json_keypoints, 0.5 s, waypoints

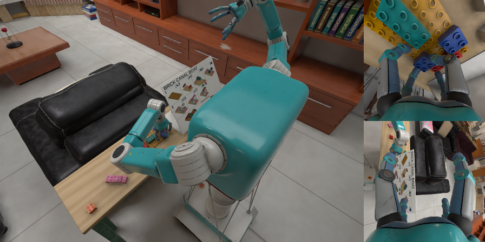R 355 -307 504, 48 69 -54, 82 -58 0, 126, tips 0 -73 123, 72 0 123, 0 72 123, -72 0 123. L 397 64 25, -5 -6 -100, 100 -6 -5, 25, tips 0 19 122, 43 0 125, 0 -20 122, -44 0 124. Base. Camera -119 489 858, 45 -50 -74, -76 -65 -2
{"right": {"points": [296.8, -389.2, 569.6, 295.0, -264.6, 504.7, 414.4, -348.9, 504.1], "thumb": [0.0, -72.6, 123.2], "index": [72.4, 0.0, 123.3], "middle": [0.0, 72.4, 123.3], "ring": [-72.4, 0.0, 123.3]}, "left": {"points": [403.8, 71.2, 144.4, 419.8, 62.2, 23.8, 375.1, 65.0, 25.9], "thumb": [0.0, 18.6, 122.0], "index": [42.9, 0.0, 124.8], "middle": [0.0, -19.6, 122.3], "ring": [-44.0, 0.0, 124.2]}, "base": [0.0, 0.0, 0.000]}

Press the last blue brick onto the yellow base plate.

{"right": {"points": [297.6, -389.2, 569.4, 295.7, -264.6, 504.6, 415.1, -348.8, 503.8], "ring": [-72.3, 0.0, 123.3]}, "left": {"points": [403.9, 71.7, 141.9, 412.0, 63.7, 21.5, 382.1, 65.5, 23.1], "thumb": [0.0, -4.5, 107.6], "index": [56.2, 0.0, 122.1], "middle": [0.0, 14.1, 98.7], "ring": [-54.9, 0.0, 122.0]}}
